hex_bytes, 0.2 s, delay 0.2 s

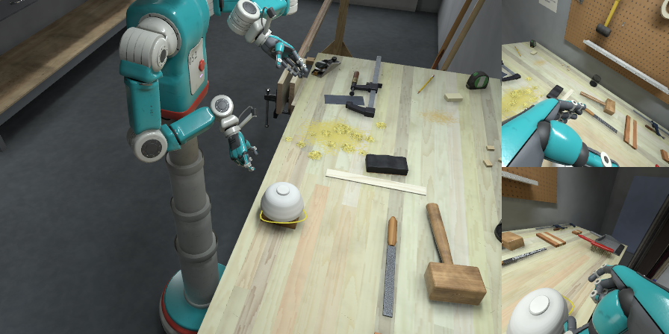R 13 720 806, 64 76 -9, -13 -1 -99, 32, tips 10 2 72, 10 59 73, 4 29 49, -6 26 43, -14 26 39. L 91 478 853, 28 37 -89, -81 -41 -42, 63, tips 10 8 81, 14 -69 82, 3 -70 83, -8 -70 80, -19 -69 68. Camera 916, 0 67 74, 100 0 0

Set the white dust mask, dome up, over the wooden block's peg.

done
